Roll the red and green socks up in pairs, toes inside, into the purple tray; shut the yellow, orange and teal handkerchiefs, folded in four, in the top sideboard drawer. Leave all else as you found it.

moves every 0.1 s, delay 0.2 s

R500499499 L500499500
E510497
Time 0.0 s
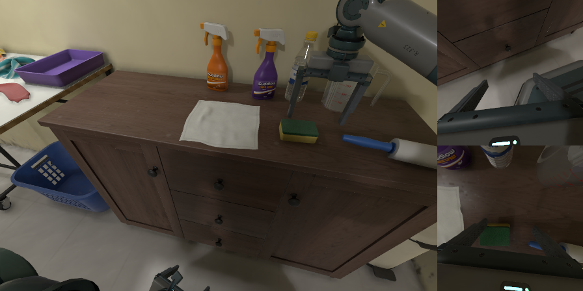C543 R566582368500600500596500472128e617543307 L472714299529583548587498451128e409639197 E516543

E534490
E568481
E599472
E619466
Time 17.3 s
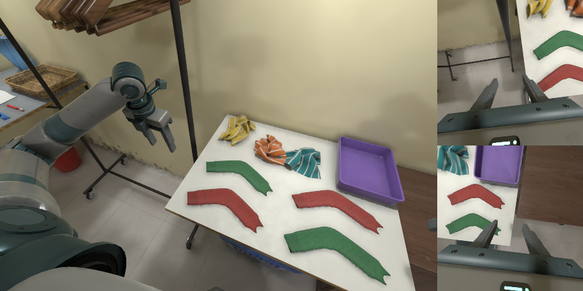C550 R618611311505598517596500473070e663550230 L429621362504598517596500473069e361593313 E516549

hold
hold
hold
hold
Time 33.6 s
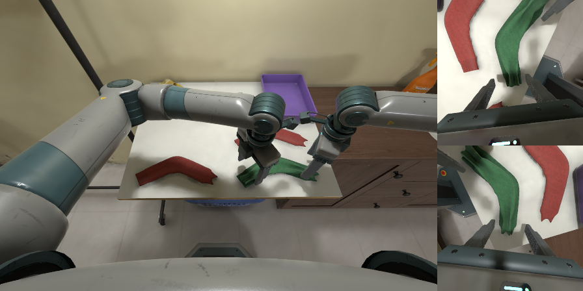C556 R571643329500600500546500589089e647560295 L522643324500600500548500412089e440584341 E500556

R499499499
R499499499500500500500
hold
hold
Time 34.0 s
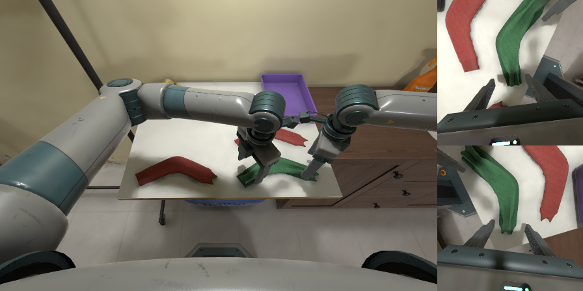C556 R571643329500600500546500589086e647560295 L522643324500600500548500412086e440584341 E500556

R499499505 L499499504
R498499511e495496508 L499499511
R498499516e494495510 L498499517
R497499519e493483514 L498499520
R497499520500500500503e489466520 L498499521500500500503
R497499519e484452523 L498499519
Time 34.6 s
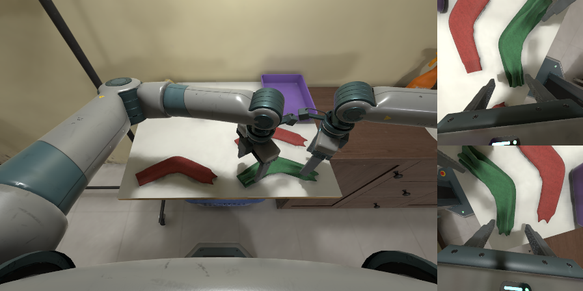C556 R571643333500600500546500589086e645557298 L522643328500600500548500412086e438583341 E500556

R498499517500500500500e479443525 L498499517500501499496
R496500514500499501496e470434528 L498500516
R499498515500500500500e461425529 L498500517
R502497514e454427528 L498500522
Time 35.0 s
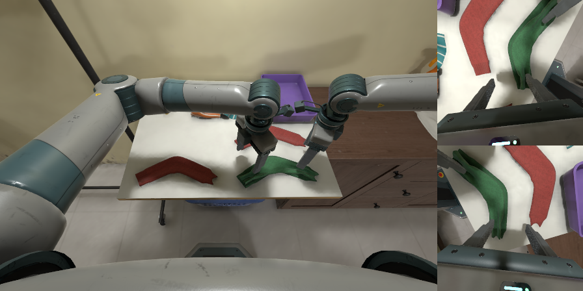C556 R570643339500600500546500589089e638539307 L522643335500600500547500412085e437582341 E500556

R504497509501501499500e467449517 L498500525
R503498504501501499500e481475509 L499500519
L500499510
hold
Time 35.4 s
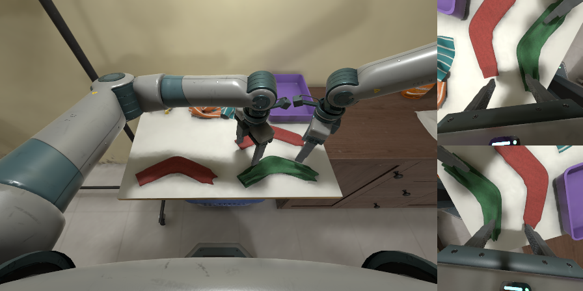C556 R570643344500600500546500589085e627519313 L521643343500600499547500412085e437581342 E500556

hold
hold
hold
hold
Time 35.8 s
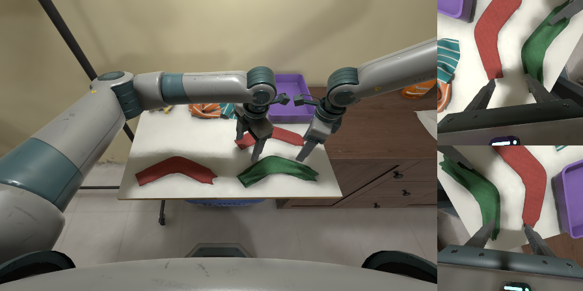C556 R570643344500600500546500589085e626519313 L521643345500600500547500412085e436581342 E500556

R499499504500502500496e502505501 L499499503500501500495
R499499509500505500500e502510502 L499500507500501500497
R499500517500509500500e504517503 L499501513
R499501522500512500507e502519505 L500502518
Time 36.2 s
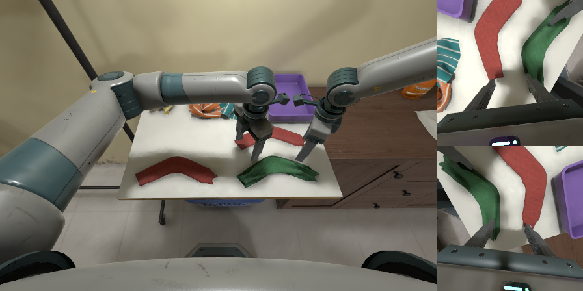C556 R570643345500600500547500588081e627520314 L521643345500600500546500411081e437580342 E500556

R500502525500514500500e503522505 L500503521501501500500
R500504526500515500500e502525506 L500505522
R500507525500514500500e501528507 L500508520
R499510523500512500500e499530508 L500512517500501500503
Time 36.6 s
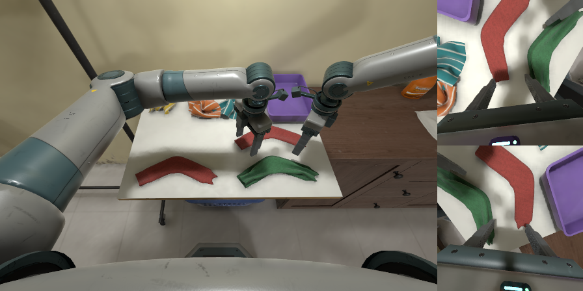C556 R571644354500600500561500579088e628527315 L522645353500600500545500411082e437580342 E500556

R500515518e501532506 L499516513
R500519513e502532504 L499518509500500500494
R500519507501501500500e500528504 L499517505
R499516502e501522502 L500513501
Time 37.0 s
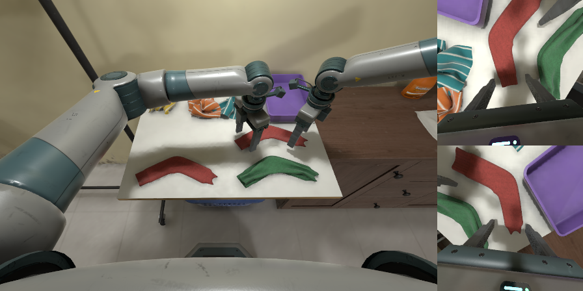C556 R571648360500600499569501572088e628537317 L522649358500600499545500410083e439581341 E500556

R499509500e502514500 L499508499
hold
hold
R499499499
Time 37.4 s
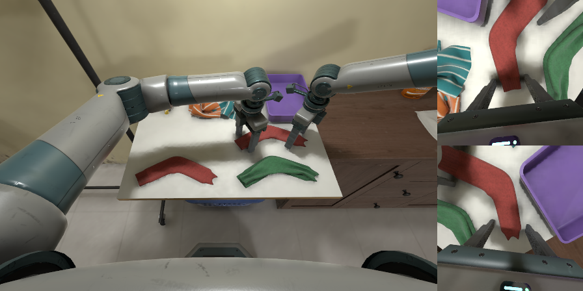C556 R571654362500600500570500572088e629543317 L522654358500600500545500411080e439584341 E500556

hold
R499499499500500500460 L499499499501500500460
R499499499500500500460 L499499499501500500460
R499499499500500500460 L499499499500500500460
R499499499500500500490 L499500499500500500490
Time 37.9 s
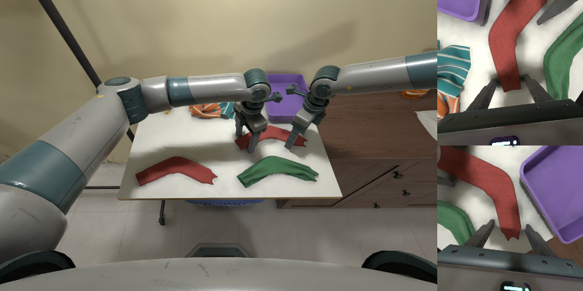C556 R571654362500600500570500572053e629543317 L522654359500600500545500411044e439584341 E500556

R499499499500500500490 L499499499500500500490
R499498499500500500490 L499499499500500500490
R499498499500500500490 L499499499500500500490
R499498499500500500490 L499499499500500500490
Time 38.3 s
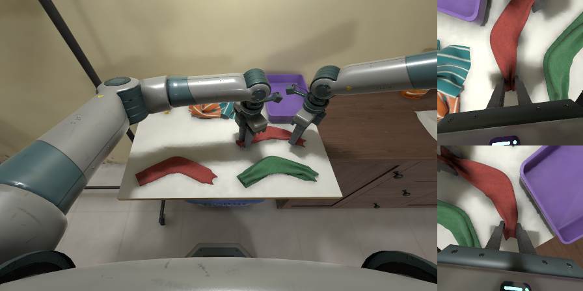C556 R571654362500600500570500572032e629543317 L522654358500600500545500411024e439584341 E500556

R499499499500500500490 L499499499500500500492
R499499499500500500490 L499499499501500500493
R499499499500500500493
R499499499500500500494
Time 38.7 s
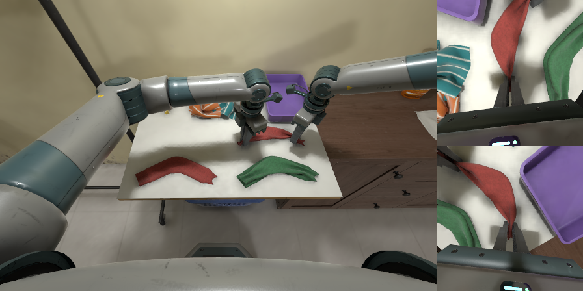C556 R571654362500600500570501572013e629543317 L522654359500600500545500411006e439584341 E500556

hold
hold
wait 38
R498491499 L498491499
R496482498501500499500 L496481499
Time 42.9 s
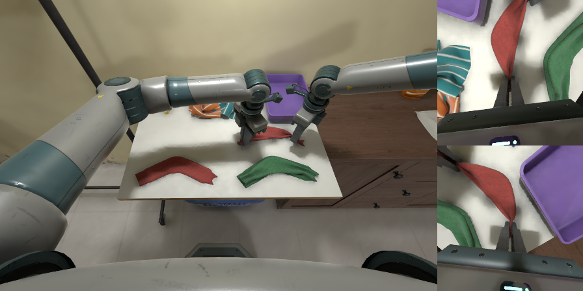C556 R571654362499600499570501572006e629543317 L522654359500600501545501411006e439584341 E500556

R492469497 L492469498499500500500
R486463495 L486463495
R475470490500501499500e490484507 L475470491
R465483485e481488515 L464481487
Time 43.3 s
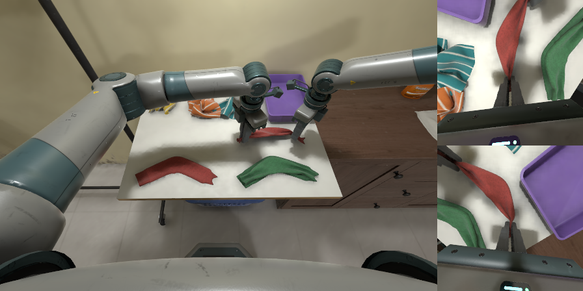C556 R568645361500600501570500572006e629539316 L519646358500600500545500411006e436579342 E500556

R457493482 L457492483
R455497480 L454497481
R455498479 L454498479e455500493
R456498478 L455498479e455498492
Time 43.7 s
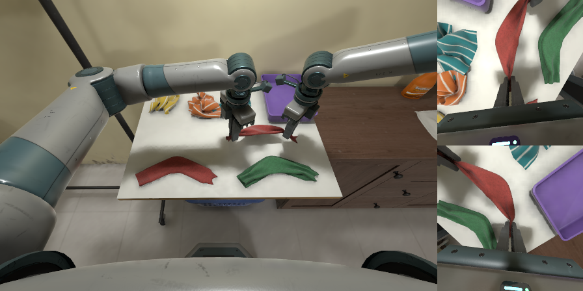C556 R555641356501600500570499571006e623535322 L506641353500600500545500411006e423578341 E500556

R456498478 L456498479
R456498478500501501500 L455499479
R455499478e467500520 L455499479499501500500
R455499478 L455499478
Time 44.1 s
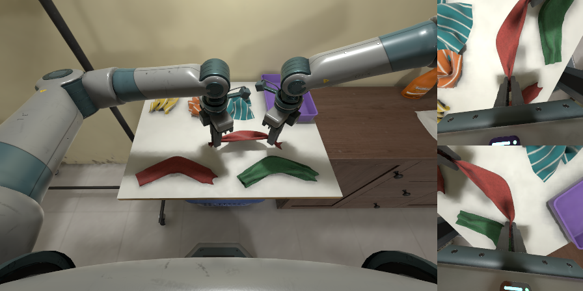C556 R538640348501600500571499571006e613535329 L489640346500600500545500411006e407577338 E500556

R455499478500500500500 L455499478
R456499478 L455499479
R456499478 L456498479
R456499479 L456498479
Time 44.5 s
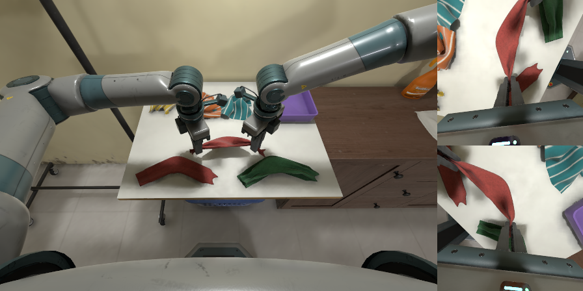C556 R523640341501600500571499570006e600535336 L474640339501600500544500410006e391578332 E500556

R456499479e456502515 L456499479
R456499479e454502514 L455500480
R456500479500501500500e453503512 L455499480
R456500479e455505511 L455499480
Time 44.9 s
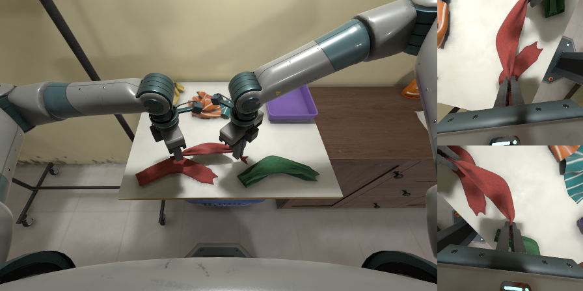C556 R509640334501600500571499570006e585536341 L460640332501600500544500410006e376576323 E500556

R456501480e455507509 L456500481
R457503482e455508507 L457503483500501500500
R464515485 L463515486
R471526489 L470526489
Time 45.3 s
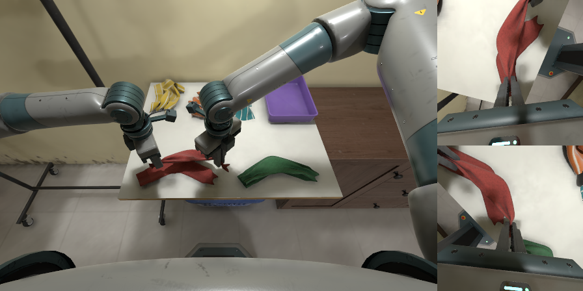C556 R494642328501600500572499570006e568538345 L445641326501600500544500410006e361574310 E500556

R481530493 L479529493499500501500
R488526495 L486525495
R494516496 L493515497
hold
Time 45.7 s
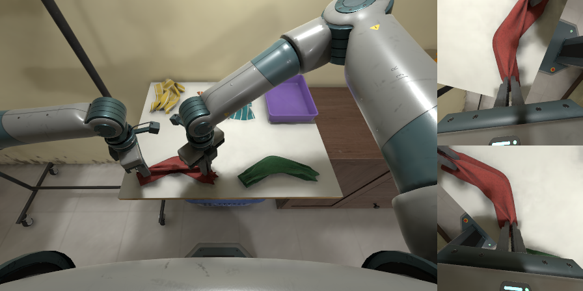C556 R486650325501600500572499570006e558546346 L436650324500600499543499410006e355577301 E500556

hold
hold
hold
hold
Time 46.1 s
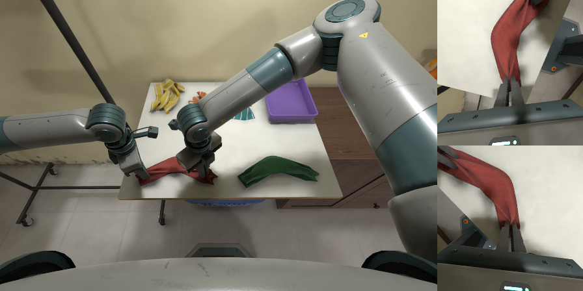C556 R485652325501600500572499570006e557547346 L435652323500600499543499410006e354577300 E500556

hold
R502499499 L502499499501500500500
R503499499 L503499499
hold
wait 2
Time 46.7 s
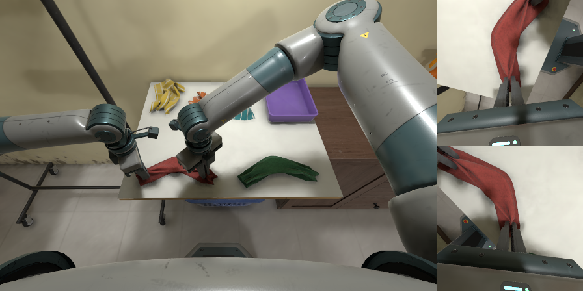C556 R485652325501600500572499570006e558547346 L435652323500600500543500410006e354578301 E500556

hold
R501494500500500501540 L501495499500500500540
R502488500500500501540 L500490499500500501540
R503484500500500501540 L501486500500500501540
R503483499500500501537 L502484500500500500540
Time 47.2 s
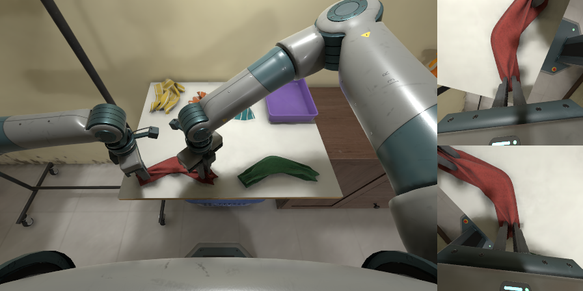C556 R485651325500600500572500570045e559546346 L435650323500600500543500410042e354577301 E500556

R504483500 L503483501500500500532
R505483501 L503483501500500500504
R506484502 L504484502
R507485502 L505484502
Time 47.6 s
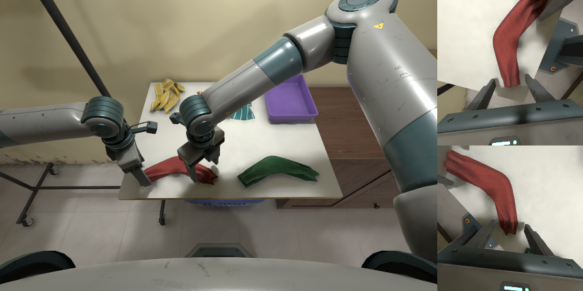C556 R486645325499600500571500570082e561542346 L436645324500600500543500410085e354575302 E500556

R508485503 L506485503
R509485503e509487498 L507485503
R510486503 L507485504
R509487504 L507486504500500500504
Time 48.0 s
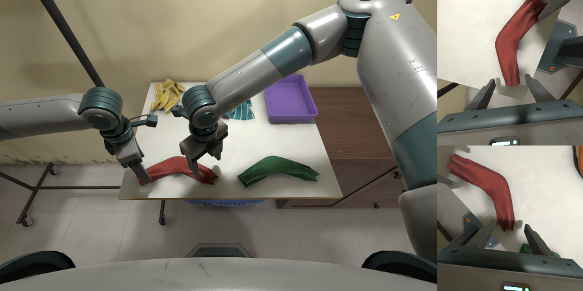C556 R489639327499600500572500570082e564538345 L438639325500600500543500410085e355573304 E500556

R507491503 L505491503
R504495501 L503495501500500500497
hold
hold
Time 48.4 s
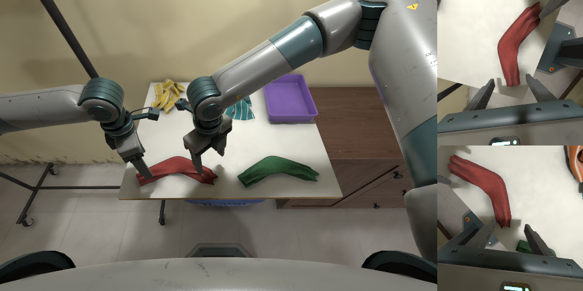C556 R491637328499600500572500570082e567535345 L439637326500600499543500410086e357571307 E500556

hold
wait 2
Re504510501
Re510525502
Re514540502
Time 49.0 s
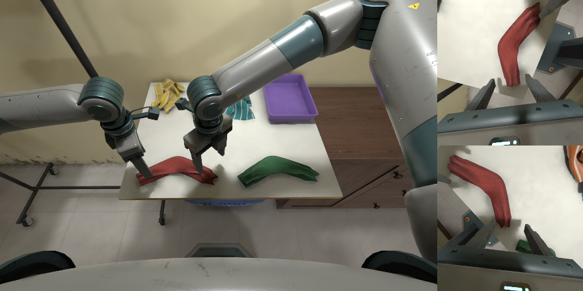C556 R491637328500600500572500570082e567536345 L439637326500600499543499410086e357571306 E500556

Re514546501
Re512550499
Re510551497
Re509549496
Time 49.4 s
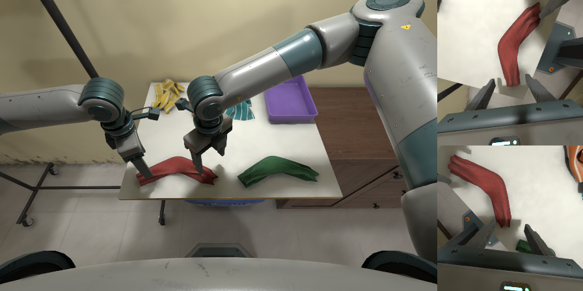C556 R491637328499600500571500570082e572550345 L439637326500600499543499410086e357571306 E500556

Re505549494 Le501496502
Re503551492
Re501551490
Re499549489 L501499499
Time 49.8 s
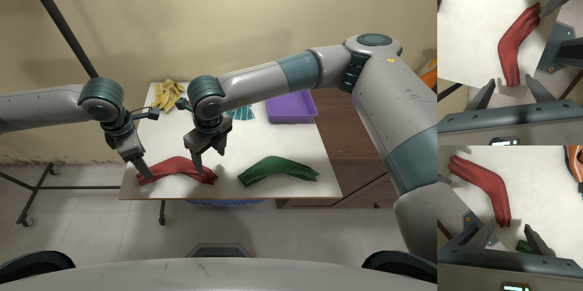C556 R491636328499600500571501570082e574567343 L439636326500600500543500410086e357570307 E500556

Re497546488
Re495544487
hold
hold
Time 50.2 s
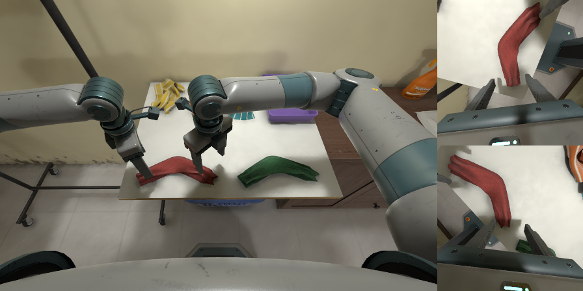C556 R491636328499600500572501570082e574584339 L439636326500600499543499410086e357570307 E500556

hold
hold
R506496501500502503500e512496499 L506499500
R512493504500505506503e527488499 L513499502500502500500
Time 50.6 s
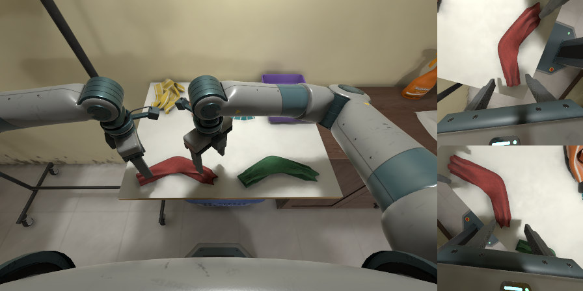C556 R491637328499600500572500570082e573587338 L439636326500600500543499410086e357570307 E500556

R520488508501508511500e546488494 L522499504500503501500
R525485510501511515493 L528499505500504501500
R528482512501512517500 L531499505501505500500
R529482512500512518500 L532499506501505500500
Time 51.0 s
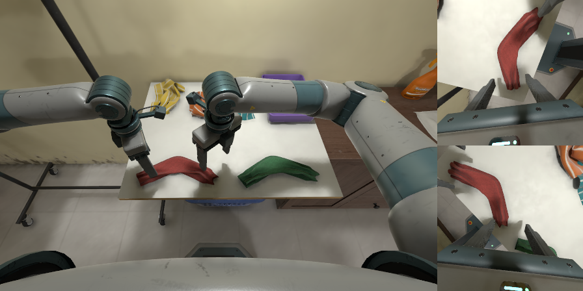C556 R496633330489599501577508564078e587584336 L445636328500600499541499409086e362571313 E500556

R528482512500512518500 L532499506500505500500
R528483512500512517500 L532499506500505500500
R528483513501513517500 L532499506500505500500
R527484512501513517496 L532499506500505500500
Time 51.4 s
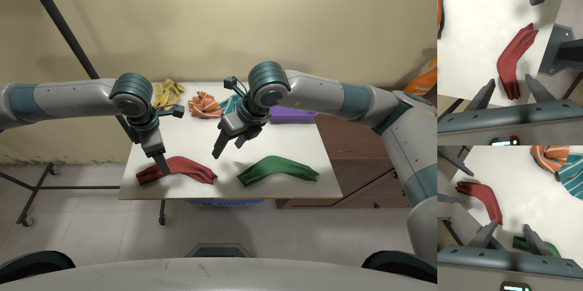C556 R506627335468595505582525552078e609585326 L456636330500600499535500406086e372573321 E500556

R527485512501513518500 L532499506500505500500
R527485512500512518500 L531499505501505500500
R527486512500512518500 L531500505501505500500
R526487511501512518500 L531500506501504500500
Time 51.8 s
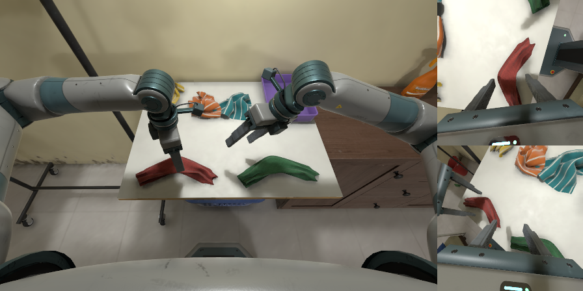C556 R515622339450586512582542539074e627587310 L467636332499600499529500404086e383574328 E500556

R526488511501513518500 L531500506500505500500
R526489511501513517496 L531499506500505499500
R526491511501513517500 L531499506500505499500
R525492510501513518496 L531499506500505499500
